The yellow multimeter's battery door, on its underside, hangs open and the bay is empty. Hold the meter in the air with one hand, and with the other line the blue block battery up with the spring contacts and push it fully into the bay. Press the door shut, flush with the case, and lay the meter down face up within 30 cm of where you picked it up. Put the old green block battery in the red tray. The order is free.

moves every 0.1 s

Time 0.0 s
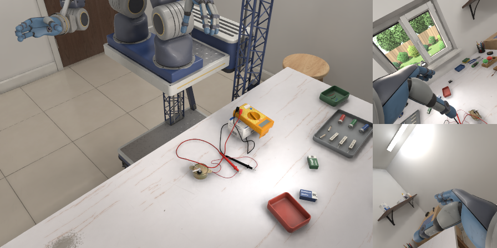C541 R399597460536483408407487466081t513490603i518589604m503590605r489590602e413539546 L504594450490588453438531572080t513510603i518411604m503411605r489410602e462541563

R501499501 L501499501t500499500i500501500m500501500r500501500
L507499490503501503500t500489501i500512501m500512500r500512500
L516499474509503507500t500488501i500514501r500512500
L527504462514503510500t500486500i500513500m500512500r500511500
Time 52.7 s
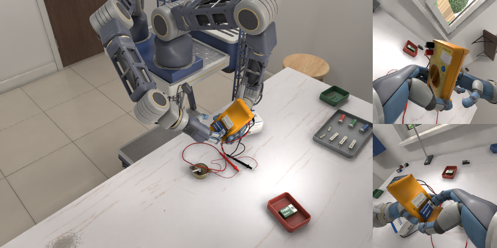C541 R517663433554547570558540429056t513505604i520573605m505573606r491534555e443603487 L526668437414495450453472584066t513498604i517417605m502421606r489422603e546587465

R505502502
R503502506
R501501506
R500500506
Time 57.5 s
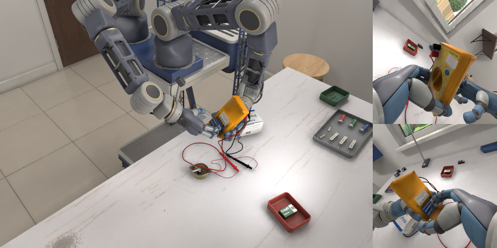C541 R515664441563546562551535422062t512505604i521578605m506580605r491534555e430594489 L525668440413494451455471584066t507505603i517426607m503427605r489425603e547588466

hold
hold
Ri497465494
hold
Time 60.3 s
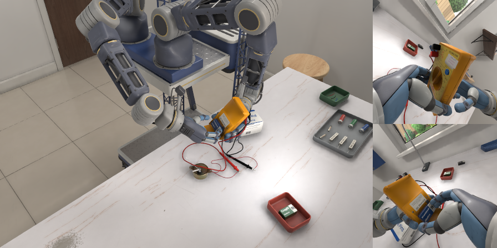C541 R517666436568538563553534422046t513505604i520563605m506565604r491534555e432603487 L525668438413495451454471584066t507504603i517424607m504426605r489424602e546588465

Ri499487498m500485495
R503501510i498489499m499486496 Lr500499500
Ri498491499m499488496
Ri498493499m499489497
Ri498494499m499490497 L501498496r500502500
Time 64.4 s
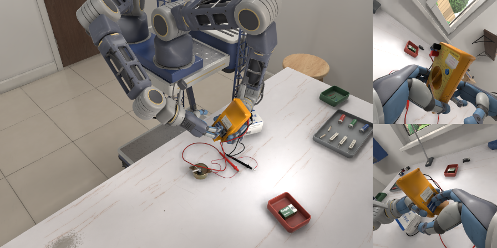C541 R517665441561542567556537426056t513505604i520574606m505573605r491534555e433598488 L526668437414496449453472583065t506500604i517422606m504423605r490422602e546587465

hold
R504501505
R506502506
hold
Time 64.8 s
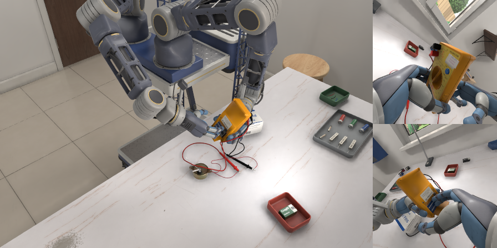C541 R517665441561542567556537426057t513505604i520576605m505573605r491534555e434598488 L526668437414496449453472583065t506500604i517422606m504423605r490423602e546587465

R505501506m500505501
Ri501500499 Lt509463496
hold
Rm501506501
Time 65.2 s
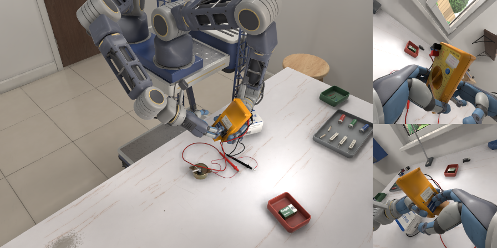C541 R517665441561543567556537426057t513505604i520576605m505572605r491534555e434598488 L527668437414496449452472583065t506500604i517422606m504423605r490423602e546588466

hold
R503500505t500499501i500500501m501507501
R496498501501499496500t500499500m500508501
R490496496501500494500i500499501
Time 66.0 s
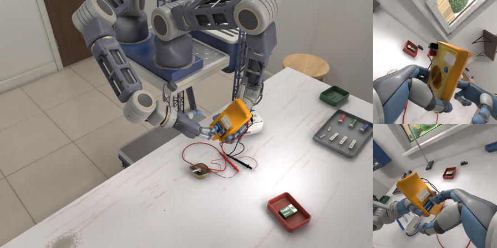C541 R511662438563538568559534426060t512504604i520575606m506578606r491534555e429601488 L526668437414495450453472584065t510501604i516422606m504424605r490424602e546587465

R486504496m500496500 Lt503462495r500504500
R488511498m500498500
R490515500 Lt502463495i501517502
R492516501
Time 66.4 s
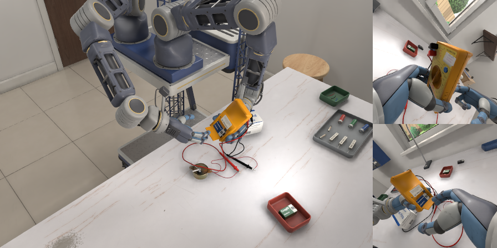C541 R506666436563538568559534426058t512504604i520575605m506575605r491534555e427604488 L526668437414495450453472584065t510500604i516421606m504423605r490423602e546587465

R496515503
R501514506 Lt503463495i501521501r500505500
R507510508
R509504507
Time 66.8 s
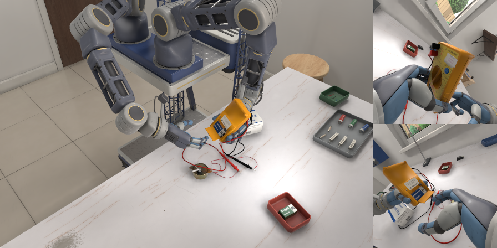C541 R505672437563538568559534426058t512504604i520575605m506575605r491534555e427607487 L526668437414495450453472584065t508500604i517421607m504423605r490423602e546587465

R510498506 Lt503463495i500517501
R508493504
R508489502
R508487502
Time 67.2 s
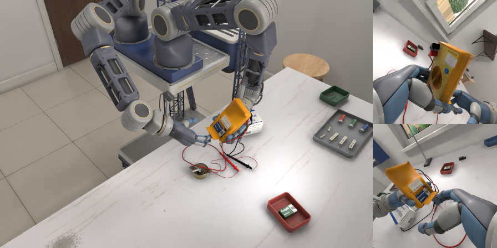C541 R509671439563538568558534426058t512504604i520575605m506575605r491534555e428605487 L526668437414495450453472584065t508500604i517422606m504423605r490423602e546587465

R507487502
R506488502
R506490502
R505492502
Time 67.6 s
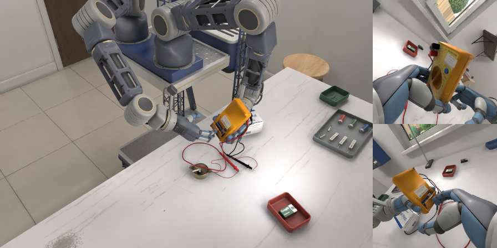C541 R512666439563538568558534426058t512504604i520575605m506575605r491534555e429602488 L526668437414495450453472584065t507500604i517422606m504423605r490423602e546587465

R505495502
R506497503
R507499505
R506500505
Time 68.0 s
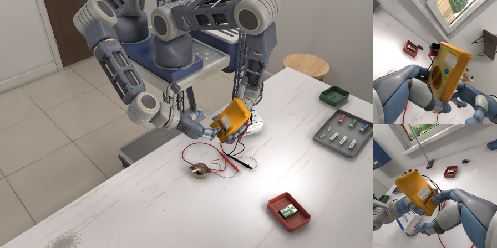C541 R514665440563538568558534426058t512504604i520574605m506575605r491534555e430602488 L526668437414495450453472584065t507500604i517422606m504423605r490423602e546587465

R506500505
R507501506
R508501507
R508502508
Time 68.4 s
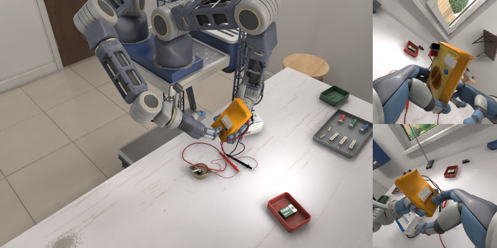C541 R516665440564538567558534426058t512504604i519574605m506575605r491534555e431601488 L526668437414495449452472583065t506500604i517422606m504423605r490422602e547588466

Ri501502500
R506501507 Lt507464496m500511500r500507500
hold
Ri501503500
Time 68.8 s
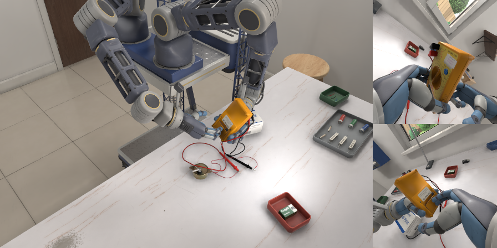C541 R516665441564538566557534425057t512504604i519573605m506575605r491534555e431601488 L527668437414495449452472583065t507500604i517422606m504423605r490423602e547588466

hold
hold
R507500507500497501500i502504500
R508500508499497503500
R509500509499497503500
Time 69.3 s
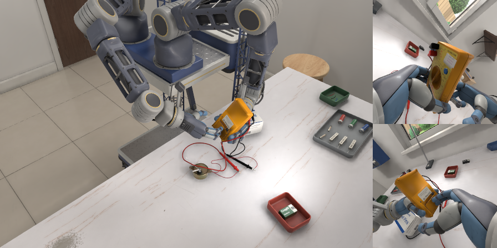C541 R517665441563540566557534425057t512504604i519573605m506574605r491534555e431600488 L527668437414495449452472583065t507500604i517422606m504423605r490423602e547588466

R509501509
Ri502505500 Li500518501r500505501
hold
R507501508i502505501m500501501 Lr500506500
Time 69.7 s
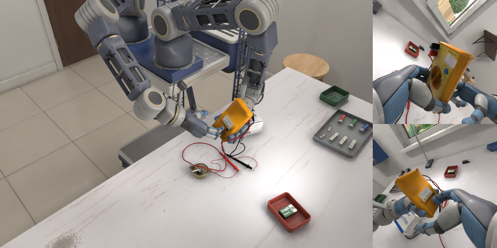C541 R517665441563542566556534425057t512504604i520574605m505574605r491534555e432599488 L527668437414496449452472583065t507500604i517422606m504423605r490423602e547588466

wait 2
Ri502506500m500501500
R506501507
R500497501m500502500
R494492495502497500500i502506499
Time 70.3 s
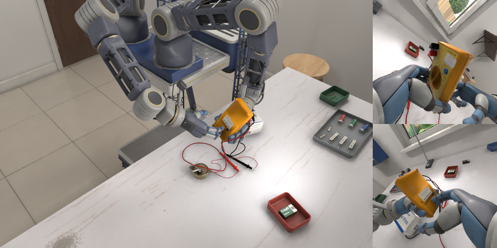C541 R517665441562542566557534425058t512504604i520574606m505575605r491534555e432599488 L527668437414495449452472583065t508500604i517422606m504423605r490423602e547588466

R498487491
R505482489
R511483493i499498500m500499500 Lr499504500
R513487497i499496500
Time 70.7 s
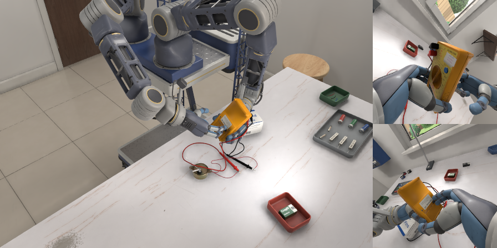C541 R518659436561541568558535427061t512504604i521579605m505576605r491534555e436599488 L526668437414495450453472584065t509501604i517422606m504423605r490423602e546587465

R512493502i499496500
R509498504
R505502505
R502504504
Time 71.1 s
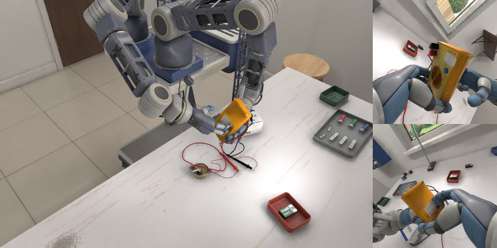C541 R522658437561541568558535427059t512504604i520575605m505575605r491534555e439599488 L526668437414495450453472584065t509501604i517422606m504423605r489423602e546587465

R499505503
R498506503
R497507502
R496508502
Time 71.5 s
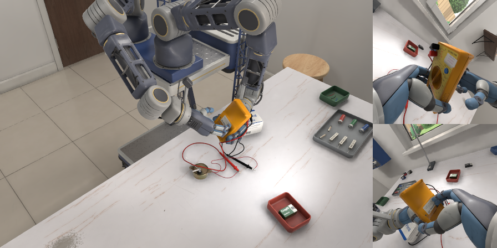C541 R521660437561541568558535426058t512504604i520575605m507574605r491534555e438600487 L526668437414495449453471583065t507500604i516422606m504423605r489423602e546588465

R496508503m498501500 Lt504464495r501505500
R497508503i499499500
R497508503
Lt508464496r501507501
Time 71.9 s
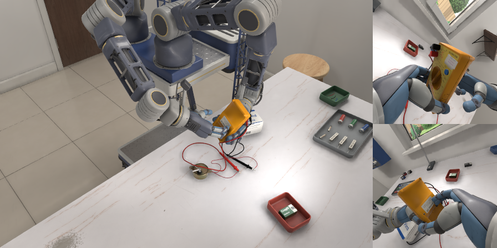C541 R520661437562540568559534426058t512504604i520574605m508574605r491534555e437601487 L526668437414495450453471583065t505500604i516422606m503423605r489422602e546588465

Rm496502500
Rm495502501
Rm494502501
Rm495502501
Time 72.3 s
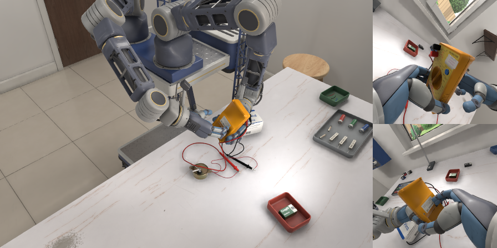C541 R520661437562540568559534426058t512504604i520574605m508574605r491534555e437601487 L526668437414495449453471583065t505500604i516422606m503423605r489422602e546588465

R497504502i500500501m494503501
R489499496
R478493489501501502500
R467490480500505504500m493501500
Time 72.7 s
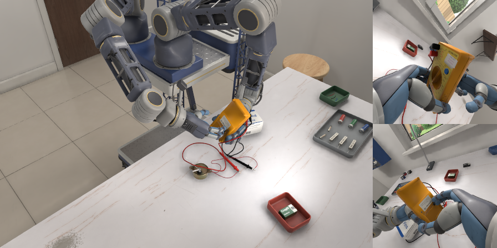C541 R518661436561540568559534427059t512504604i520575606m505576606r491534555e435601487 L525668437414495450453472584065t507500604i517422606m504423605r489423602e546587465

R465488476500510506500i500500499m500499499 L501499504501501499500
R466494477500516509500m503498499 L502497514503505498500
R468501480500520511500 L503494526506509495500
R468503482499522511500 L507491536509514491500
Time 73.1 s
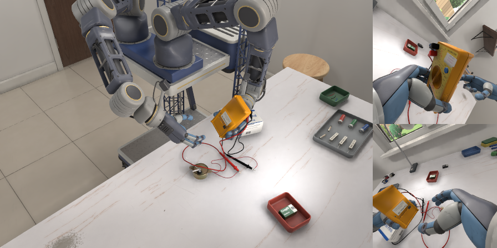C541 R502658425569548554537540416058t512504604i520574605m504575605r491534555e430594490 L526666442411500455458470585065t509501604i517422606m504423605r490423602e546584467

R466502482498523510500m501500500 L509490540511518488500
R464500484497522509500 L513491538511519484500
R464499486497521508500 L516493533509519481500
R466498489496519507500 L519495525507519479500
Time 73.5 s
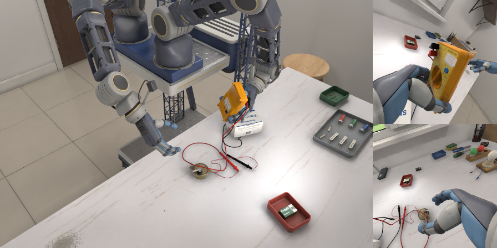C541 R487660417576559528503540409058t512504604i520575605m505575605r491534555e426583494 L531664458405526482473464589065t509501604i517422606m504423605r490423602e541573470

R470497491496517505500 L520497518506518478500
R474496494497514504500 L522499511504516477500
R479496496497511503500 L523500505502515476500
R488497498498506502500 L523501498500514476500
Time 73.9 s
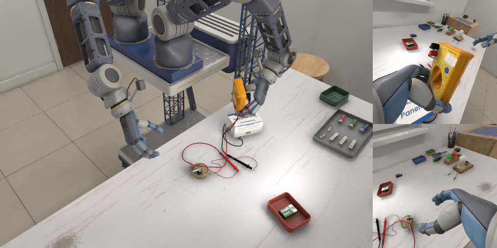C541 R475659413576565509481535408058t512504604i520575605m505575605r491534555e423577498 L541665464418557506483466593065t509501604i517422606m504423605r490423602e534566470

R495499500499503501500 L523503494498514476500
L524504491497513475500
R500498501 L525504488496513475500
L525505484494513475500
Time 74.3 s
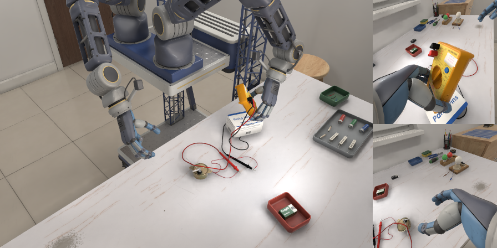C541 R474659412576565506478535409058t512504604i520575605m505575605r491534555e423576499 L550667461442580516490473596065t509501604i517422606m504423605r490423602e527562468

L525506482493513476500t503464496r500505500
L524507481492513476500
L524508479491513476500
L524509478490513477500
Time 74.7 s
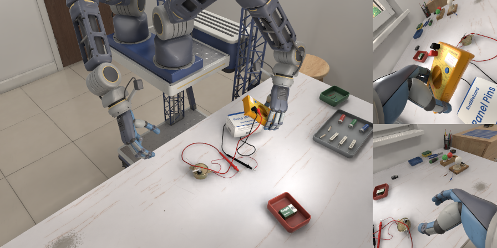C541 R474659412576565507478535409058t512504604i520575605m505575605r491534555e423576499 L563672451481597513504487599065t509501604i517422606m504423605r490423602e525562467

L524509478490513478500
L525511478489514478500e506512492
L525512478488515478500e509517491
L525514480488516480500t502464496i500519502
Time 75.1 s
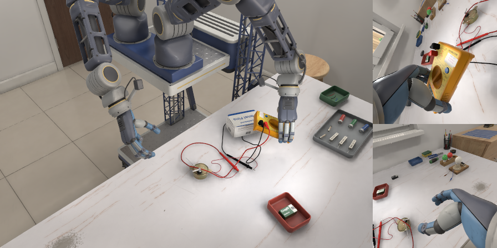C541 R474659412576565507478535409058t512504604i520575605m505575605r491534555e423576498 L573676441510599500519498598065t509501604i517422606m504423605r490423602e527567464

L525515483488516482500
L523518488490516485500
L520521494492515489500i499524501m500509499
L512524498495510494500
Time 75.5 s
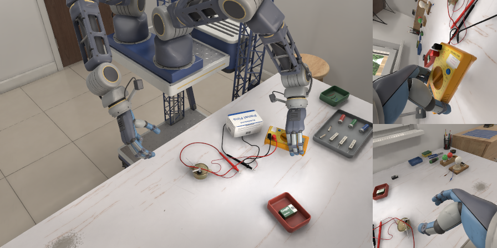C541 R474659412576565507478535409058t512504604i520575605m505575605r491534555e423576499 L584684434531593480542506591067t507501604i518419607m504424605r490423602e536578462

L505525500498504497500
L501517501i499519501
L500507501500500500500
hold
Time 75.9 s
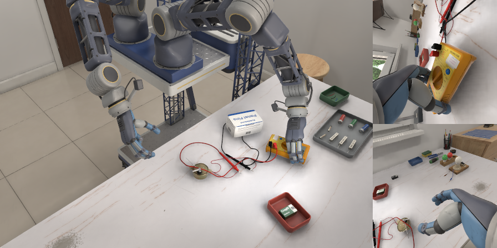C541 R474659412576565507478535409058t512504604i520575605m505575605r491534555e423576499 L586693433534591475548507587066t507501604i517421607m504424605r490423602e540585461

hold
Lt505463496i500520501
hold
hold
L500501501
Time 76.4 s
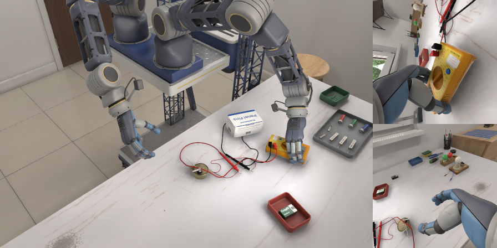C541 R474659412576565507478535409058t512504604i520575605m505575605r491534555e423576499 L586693433533591475548507588066t507501604i518422607m505424605r490423602e540585461

L500503501
L500504501
L501503501
L501503501
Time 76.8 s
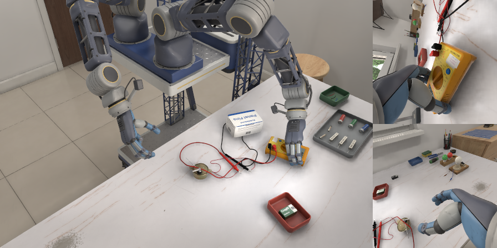C541 R474659412576565507478535409058t512504604i520575605m505575605r491534555e423576499 L586695433533591475548507587066t507501604i518422607m505424605r490423602e540587460

L501502501
L500501501
Lt506463496i499520501m499509499
hold
L500500501499500501500
